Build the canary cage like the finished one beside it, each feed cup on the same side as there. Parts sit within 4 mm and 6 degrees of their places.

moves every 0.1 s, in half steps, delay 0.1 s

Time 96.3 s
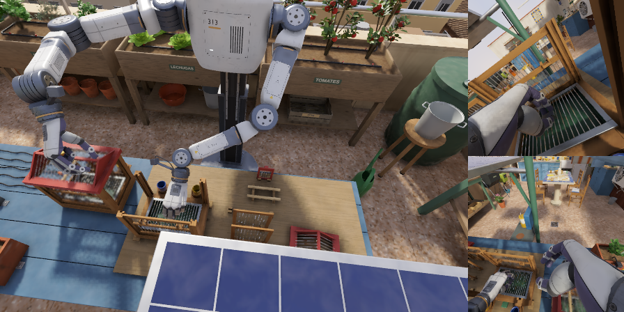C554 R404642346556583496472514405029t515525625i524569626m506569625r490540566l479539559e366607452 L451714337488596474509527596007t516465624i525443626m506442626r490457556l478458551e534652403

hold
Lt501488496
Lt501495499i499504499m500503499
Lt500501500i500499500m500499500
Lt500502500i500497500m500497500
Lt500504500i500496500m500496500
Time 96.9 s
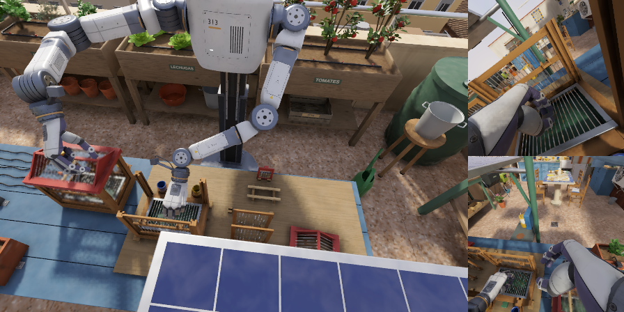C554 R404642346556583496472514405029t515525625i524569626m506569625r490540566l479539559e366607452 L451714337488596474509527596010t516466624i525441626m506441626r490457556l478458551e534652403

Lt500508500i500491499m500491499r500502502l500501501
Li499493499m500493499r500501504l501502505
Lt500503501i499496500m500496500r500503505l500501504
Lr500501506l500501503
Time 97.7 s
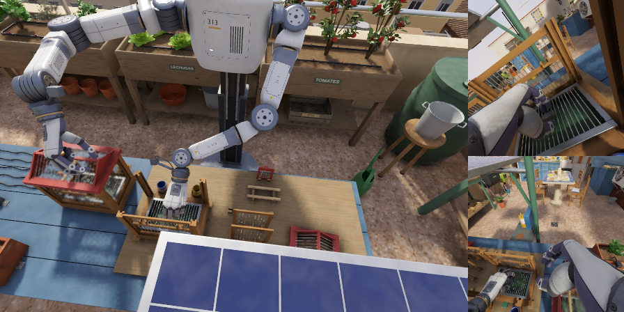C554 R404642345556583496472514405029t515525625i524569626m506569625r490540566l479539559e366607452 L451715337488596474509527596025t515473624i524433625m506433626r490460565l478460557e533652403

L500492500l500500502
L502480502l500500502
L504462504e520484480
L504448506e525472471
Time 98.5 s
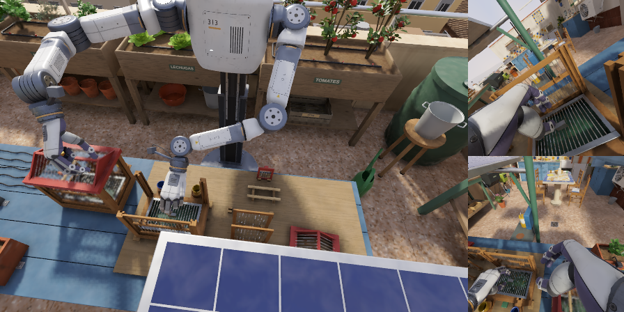C554 R404642345556583496472514405029t515525625i524569626m506569625r490540566l479539559e366607452 L452695339488596474509527596024t515473624i524433625m506433626r490460566l478460559e541644395

L504394502e519462474
L512400498502500500500i500501500m500501500e521462474
L526418489504500502500e532468477
L542432479506500504500i500501500e546472479
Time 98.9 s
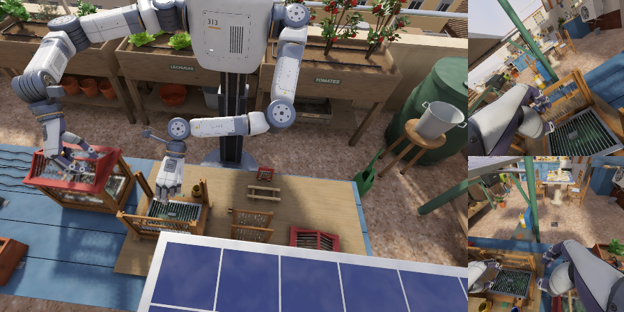C554 R404642346556583496472514405029t515525625i524569626m506569625r490540566l479539559e366607452 L454675339487596475509527596024t515473624i524434625m506434626r490460566l478460559e545637390

L563456467508502506500e562480483
L579474458508502506500e576488490
L593490450510502506500e586492494
L597496448512502508500e588492500
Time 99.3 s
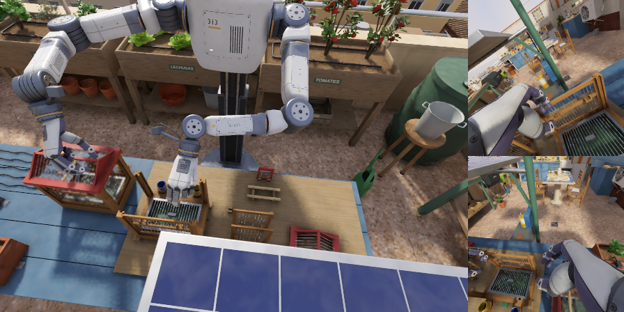C554 R404642346556583496472514405029t515525625i524569626m506569625r490540566l479539559e366607452 L469668331483597480509521597023t515473624i524434625m506434626r490460566l478460559e560634388

L599502446512502508500e586494506
L599506446512500508500e580492510
L599514446512500508500e572494511
L597518446512502508500e566492513
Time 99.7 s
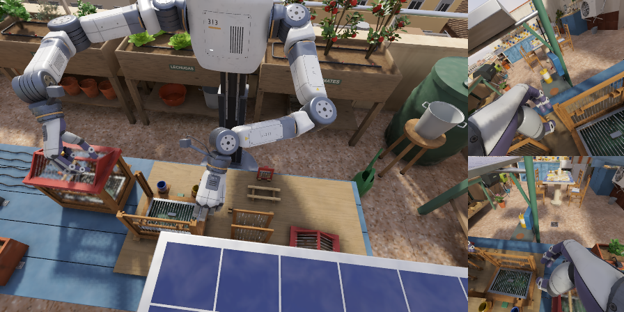C554 R404642345556583496472514405029t515525625i524569626m506569625r490540566l479539559e366606452 L489669320477597489509514599023t515473624i524434625m506434626r490460566l478460559e576632389

L597524448510502508500e560494515
L595530448510502508500e550494513
L597534448512500508500
L595532448512500508500
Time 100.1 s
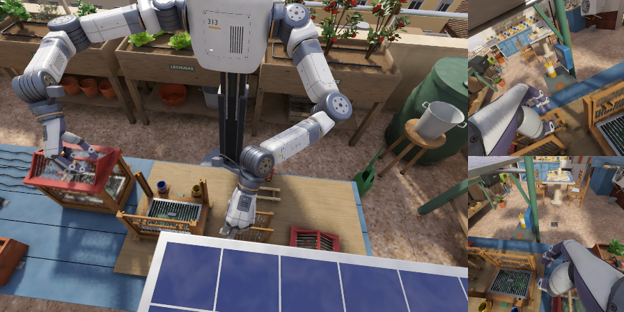C554 R404642346556583496472514405029t515525625i524569626m506569625r490540566l479539559e366607452 L508675310471596497510506599023t515473624i524434625m506434626r490460566l478460559e587631392

L587530452510500508500
L577526458508502506500
L559520469506502504500
L536512481504500502500
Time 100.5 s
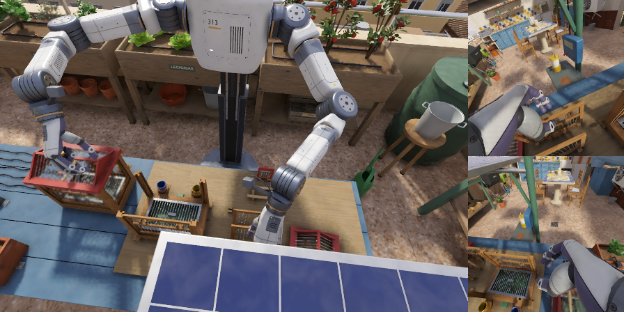C554 R404642345556583496472514405029t515525625i524569626m506569625r490540566l479539559e366607452 L524680302467594503510501599023t515473624i524434625m506434626r490460566l478460559e590631393

L518506490
hold
hold
hold
hold
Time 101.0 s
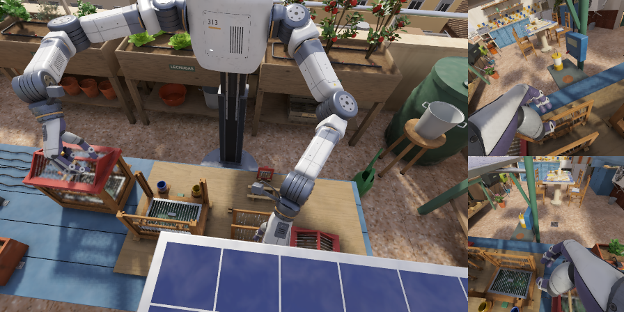C554 R404642346556583496472514405029t515525625i524569626m506569625r490540566l479539559e366607452 L526681301466594503510500600023t515473624i524434625m506434626r490460566l478460559e590631394

L496514500
L492528500
L490536502
L492536500t500496500i500505500m500506500
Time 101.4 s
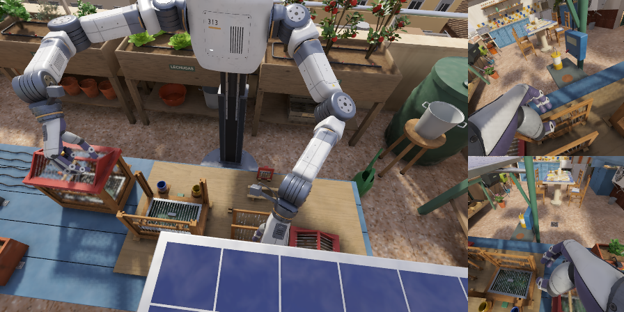C554 R404642345556583496472514405029t515525625i524569626m506569625r490540566l479539559e366607452 L525685301466594503510500600023t515473624i524434625m506434626r490460566l478460559e588633394

L494530500
L496520500t500496500i500506500m500506500
L498510500t499496500i500506500m500506500
Lt499496500i500506500m500506500
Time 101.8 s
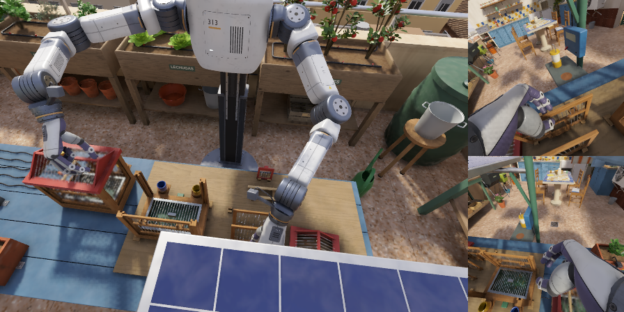C554 R404642345556583496472514405029t515525625i524569626m506569625r490540566l479539559e366607452 L524690301466594503510500600011t515468624i524441626m506442626r490460566l478460559e586635394

Lt500496500i500506499m500506499
Lt500496500i500506499m500505499
Lt500499500i500504500m500501500
Lt501494498i499501499m500502498r500500499
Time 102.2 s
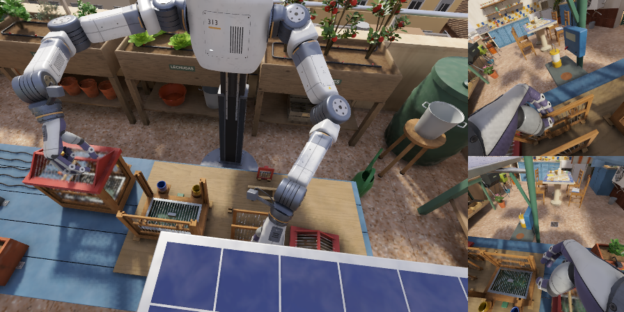C554 R404642345556583496472514405029t515525625i524569626m506569625r490540566l479539559e366607452 L524690301466594503510500600004t515466625i524447626m506447626r490460566l478460559e586635394

Lt501488496i498503498m500505497r500500497l501500498
Lt502484494i498505497m500507496
Li499506498r500500497l501500497
Li499507497m499508496r500500497
Lr500500497l500500498
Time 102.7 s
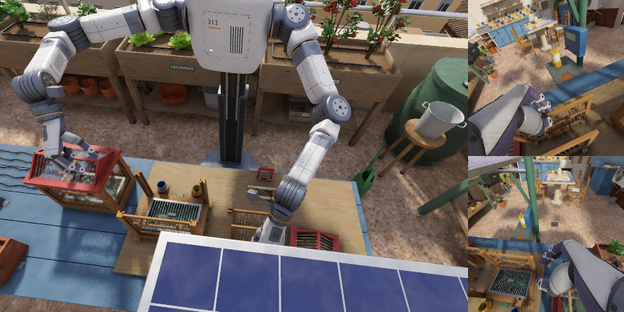C554 R404642345556583496472514405029t515525625i524569626m506569625r490540566l479539559e366607452 L524690301466594503510500600001t515463624i523447625m507447625r490460563l479460557e586635394

L500494502r500500497l500500498
L500488500l500500498e506488498
L500474500i499506498m499507497r500499497l500499498
L498456500
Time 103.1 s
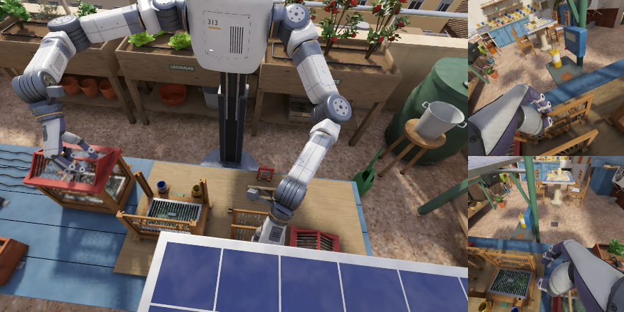C554 R404642345556583496472514405029t515525625i524569626m506569625r490540566l479539559e366606452 L524689301466594503510500600001t515463624i523447625m506447625r490460559l479460554e587633393

L494438506r500499498l500499498
L488420514498500502500
L482404522496500502500
L477396526494500500500i498507497r500499499l500499499
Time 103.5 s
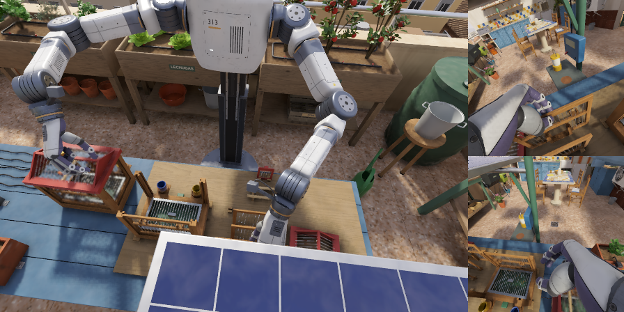C554 R404642345556583496472514405029t515525625i524569626m506569625r490540566l479539559e366606452 L522675303466594502510501600001t515463624i524447625m506447625r490459557l478459552e591628393

L473392527494500500500e520460494
L471390529494502500500e516458492
L473392529496502500500t501487495r499499499e510460492
L471390529496500500500e504458490
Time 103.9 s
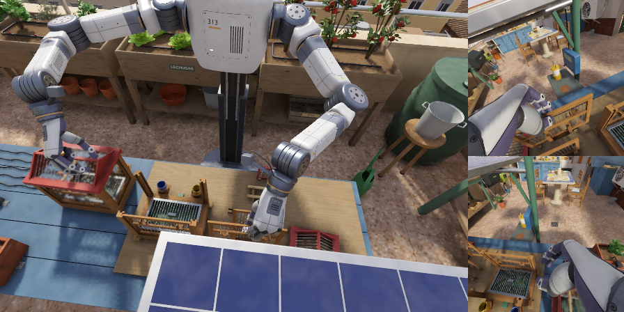C554 R404642345556583496472514405029t515525625i524569626m506569625r490540566l479539559e366607452 L517654308466594498510506599001t515463624i524447625m506447625r490458556l478458551e595621392

L469396533494500502500
L465408537492500500500
L459426545492500500500
L449446555490502500500
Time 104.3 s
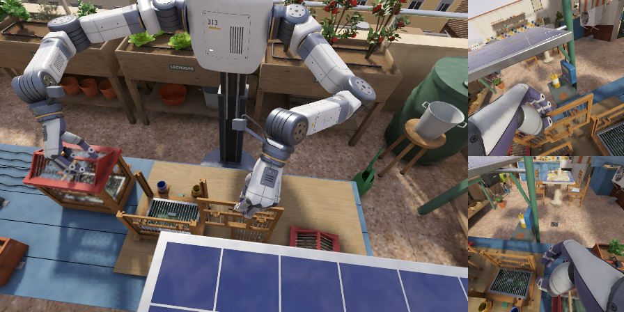C554 R404642345556583496472514405029t515525625i524569626m506569625r490540566l479539559e366607452 L511634315466594493510511599001t515463623i524447625m505447625r490457556l478458551e594614390

L439470567488502502500
L428490575486500502500
L424504580484500502500
L420510584482502502500e464514489
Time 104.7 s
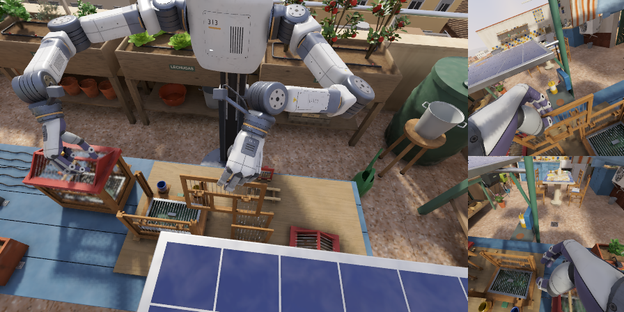C554 R404642345556583496472514405029t515525625i524569626m506569625r490540566l479539559e366607452 L498628328465592485510520598001t515463623i524447625m505447625r490457556l478458551e590616389

L420512584482502502500
L420512586484500502500
L420512586484500502500
L418512586482500500500
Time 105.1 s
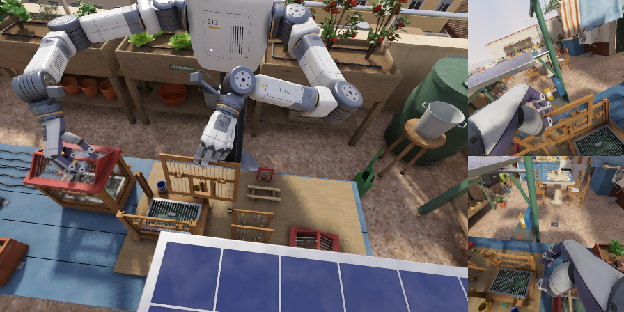C554 R404642345556583496472514405029t515525625i524569626m506569625r490540566l479539559e366606452 L482631345464590474510532594001t515463623i524447625m505447625r490457556l478458551e580620386

L420512584482502500500e420512486
L420512586484502502500
L424510580484500502500
L434510573486500500500
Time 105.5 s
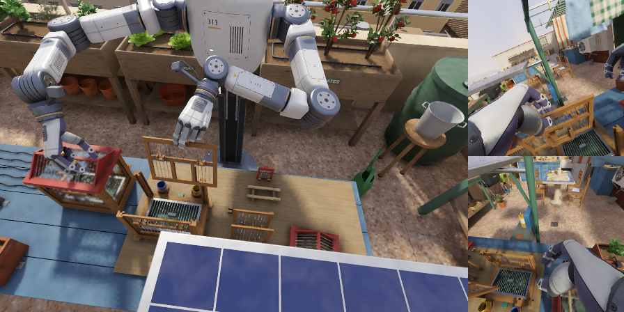C554 R404642345556583496472514405029t515525625i524569626m506569625r490540566l479539559e366607452 L465633362463585463510543590001t515463623i524447625m505447625r490457556l478458551e562623384

L449508555488500500500
L465506537e454502501
L482502520496500500500
Lt500487496
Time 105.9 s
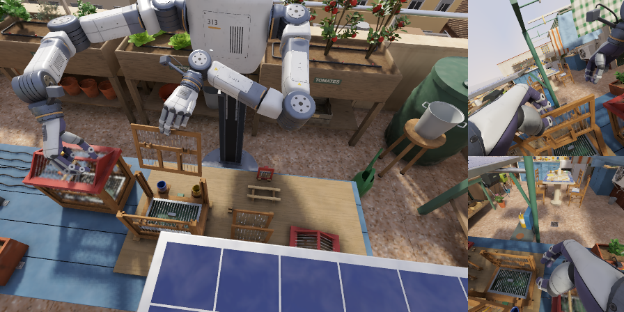C554 R404642346556583496472514405029t515525625i524569626m506569625r490540566l479539559e366607452 L456634372463583457510549586001t515463623i524447625m505447625r490457556l478458551e552624384

hold
L502500500
hold
hold
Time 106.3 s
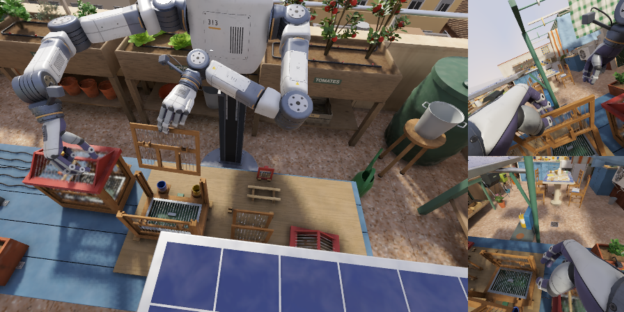C554 R404642345556583496472514405029t515525625i524569626m506569625r490540566l479539559e366607452 L455634372463582457510550586001t515463624i524447625m505447625r490457556l478458551e551624384

L500510500496498502500
L500518500490494502500
L500524500488492502500
L498520500488494502500
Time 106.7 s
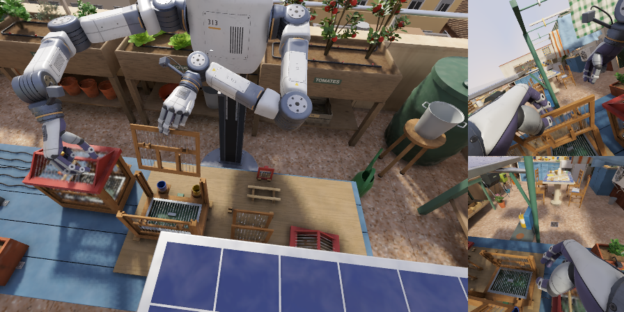C554 R404642345556583496472514405029t515525625i524569626m506569625r490540566l479539559e366607452 L455636372464580452508554584001t515463624i524447625m505447625r490457556l478458551e550626385

L498516500
L498510502
hold
L500502502500500498500
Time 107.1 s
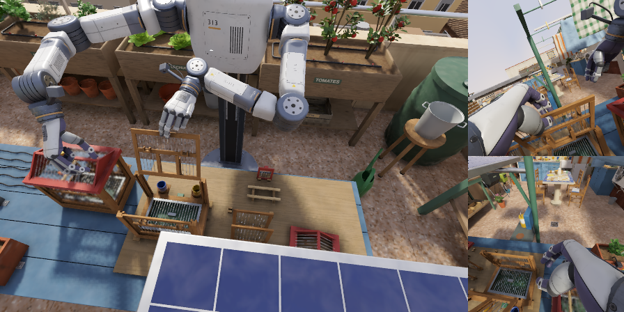C554 R404642345556583496472514405029t515525625i524569626m506569625r490540566l479539559e366607452 L455639372464578448506557582001t515463624i524447625m505447625r490457556l478458551e550628386

L500502502
L500502504500502498500
hold
L500500502
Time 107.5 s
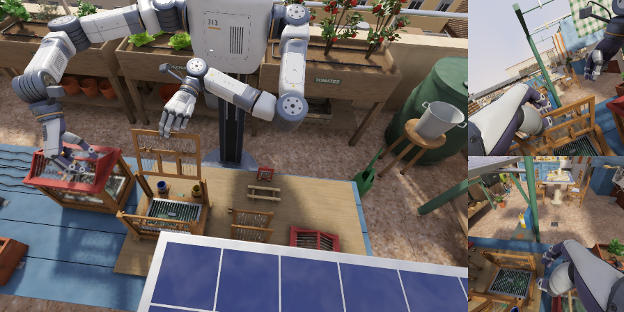C554 R404642345556583496472514405029t515525625i524569626m506569625r490540566l479539559e366607452 L455640372465579449507557582001t515463624i524447625m505447625r490457556l478458551e550628386

hold
L498500500500500502500
hold
L498502500500500502500
L502502500500500502500
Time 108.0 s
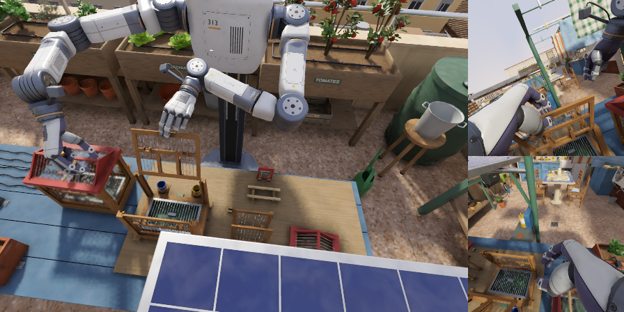C554 R404642345556583496472514405029t515525625i524569626m506569625r490540566l479539559e366607452 L455640372464578449507557582001t515463624i524447625m505447625r490457556l478458551e550628386

L504502500500500504500
L504502500
L504502502500500502500
L502502504500498502500
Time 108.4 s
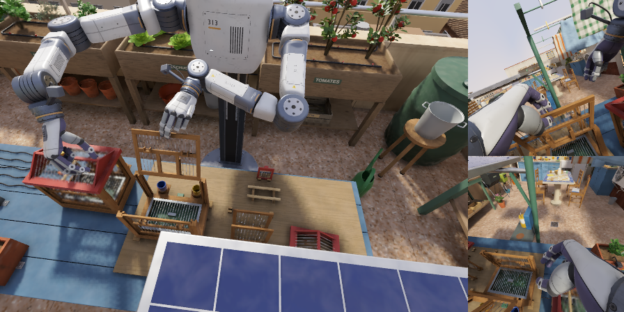C554 R404642345556583496472514405029t515525625i524569626m506569625r490540566l479539559e366607452 L455640372463578449506557582001t515463624i524447625m505447625r490457556l478458551e551629386

L500502504500496502500
L498500504500496502500e490496500
L500500502502496500500t501488496i498508497m500508496
L500496492508498498500
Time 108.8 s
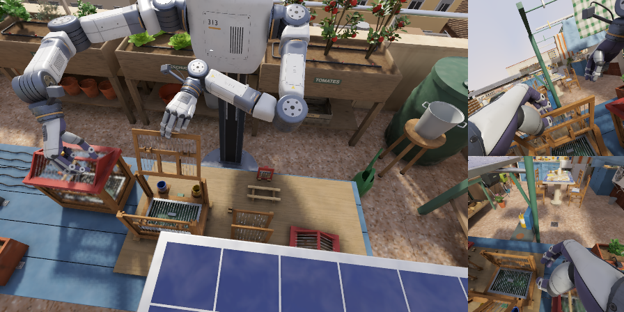C554 R404642345556583496472514405029t515525625i524569626m506569625r490540566l479539559e366607452 L455641373463577448503557582001t514463624i524447625m506447625r490457556l478458551e550629386

L498492480516500498500
L499488468522500498500
L499488464524500498500
L499490464524502498500
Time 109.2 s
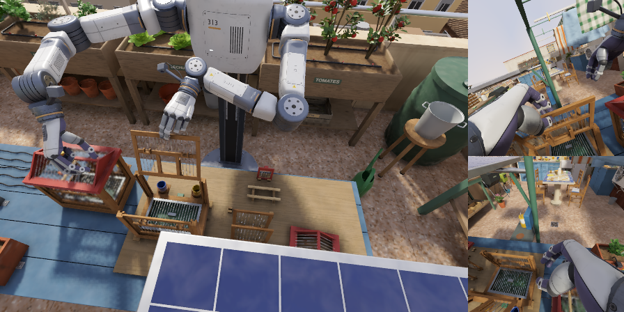C554 R404642345556583496472514405029t515525625i524569626m506569625r490540566l479539559e366607452 L455639369464583457503547588001t514463624i523447625m506447625r490457556l478458551e551628386

L499494462524502498500
L499498462524502498500e506486496
L497498464524502498500
L497498470520500498500
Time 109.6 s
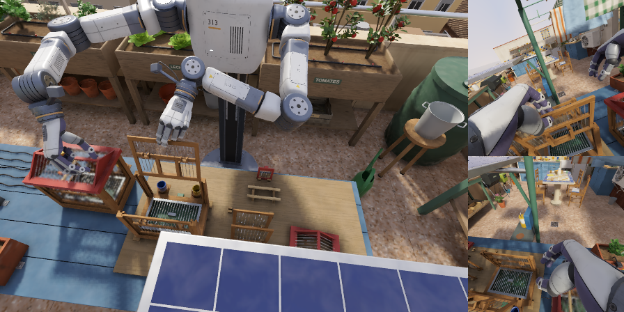C554 R404642345556583496472514405029t515525625i524569626m506569625r490540566l479539559e366606452 L455639362465590473505531595001t515463624i523447625m506447625r490457556l478458551e552626385

L498500476514500498500
L498500488
L500498496502500500500
hold
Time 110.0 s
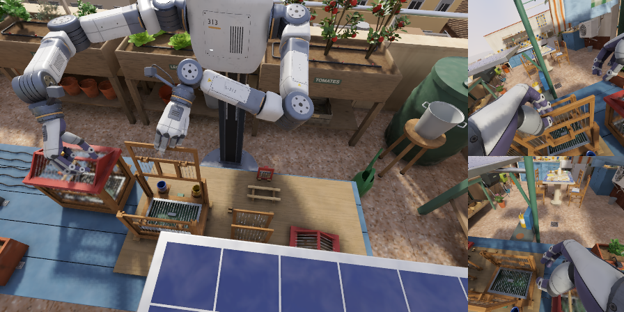C554 R404642345556583496472514405029t515525625i524569626m506569625r490540566l479539559e366606452 L454639358466592481505522597001t515463624i523447625m506447625r490457556l478458551e552625385

hold
L500500500
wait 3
L500500498502500500500
L500502494
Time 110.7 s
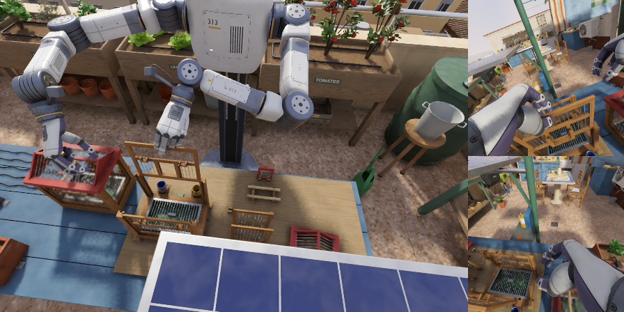C554 R404642345556583496472514405029t515525625i524569626m506569625r490540566l479539559e366606452 L454639358466592481505522597001t515463624i523447625m506447625r490457556l478458551e552625385

L498502490506500498500
L498506488508500498500
L496510488
L498518490504500500500
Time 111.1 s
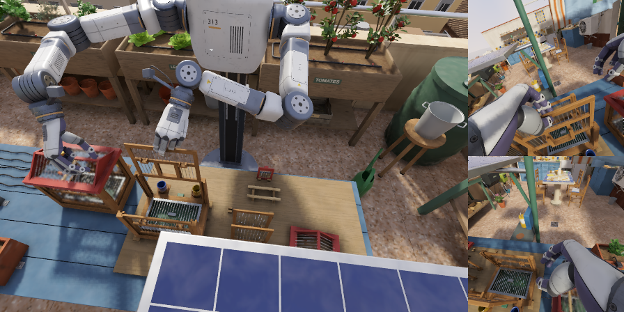C554 R404642345556583496472514405029t515525625i524569626m506569625r490540566l479539559e366606452 L454640356466593485505518598001t515463624i523447625m506447625r490457556l478458551e551626385

L500524496
L502532498
L500544500
L500554500e508522508
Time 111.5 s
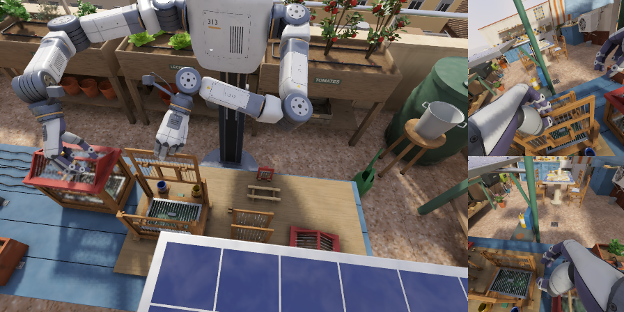C554 R404642345556583496472514405029t515525625i524569626m506569625r490540566l479539559e366606452 L454645355466593486505517598001t515463624i523447625m506447625r490457556l478458551e552629386

L500566500e510526510
L500576500e510532512
L500584502e508538516
L500582502
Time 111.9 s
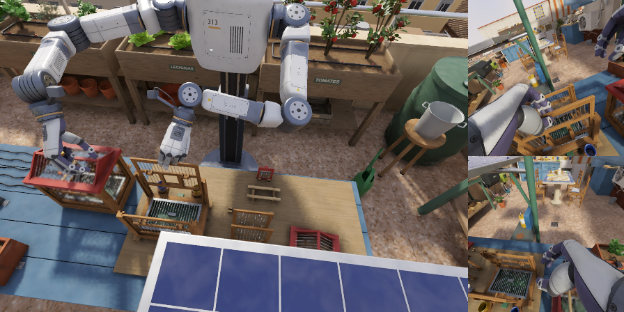C554 R404642345556583496472514405029t515525625i524569626m506569625r490540566l479539559e366607452 L454659356466593486505517598001t515463624i523447625m506447625r490457556l478458551e554635389

L500576500
L500566500
L500552500
L500536500t501491497i499506498m500506497
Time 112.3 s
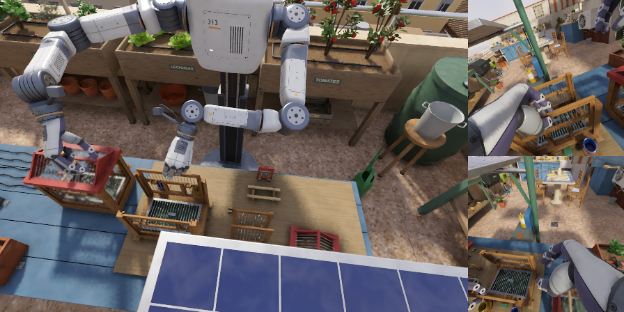C554 R404642345556583496472514405029t515525625i524569626m506569625r490540566l479539559e366607452 L454674356466593486505517598001t515463624i523447625m506447625r490457556l478458551e555642392

L500524500t500497499i500502499m500502499
L500518500t500501500i500499500m500499500
L500508500t500503500i500497500m500497500
Lt500505500i500495500m500495500e500494496
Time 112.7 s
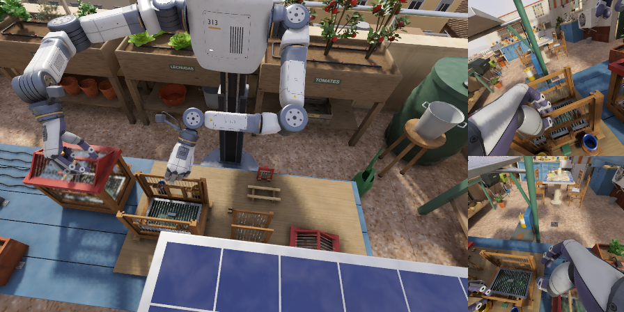C554 R404642345556583496472514405029t515525625i524569626m506569625r490540566l479539559e366607452 L454679355466593486505517598004t515465624i524446625m506446626r490457556l478458551e555644393

Lt500512500i500487500m500486500r500500503l501502503
Lt500507500i500489500m500488500r500501504l500501503
Lr500502507l501502505
Lr500500504l500501503
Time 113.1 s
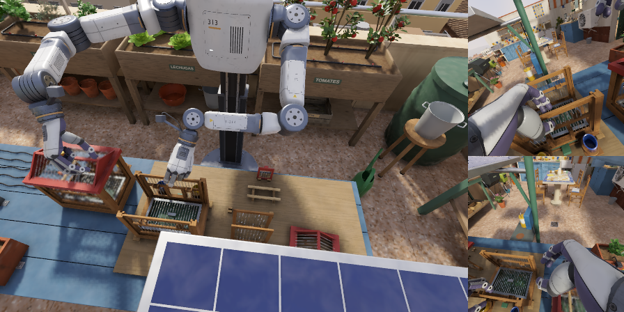C554 R404642345556583496472514405029t515525625i524569626m506569625r490540566l479539559e366607452 L454679355466593486505517598026t514474624i524434625m506433625r490458559l478459554e555643393

Lr500500503
Lm500501500r500500502l500500502
L502494500r500500502
L502484500r500500502l501500502
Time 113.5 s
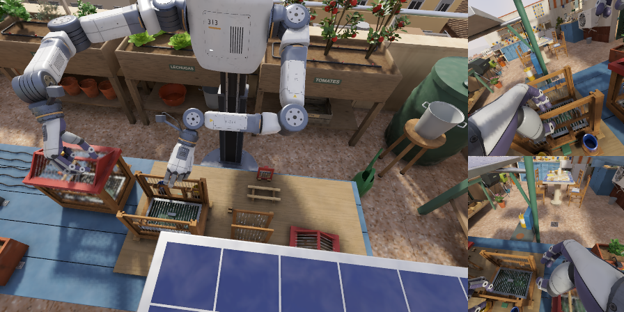C554 R404642345556583496472514405029t515525625i524569626m506569625r490540566l479539559e366607452 L454679356466593486505517598026t515474624i524433625m506433625r490459564l478460558e555643393

L506470504
L512456508500500498500r500501501l501500501
L524458520502500496500m500499500r500501501
L537474537502500494500
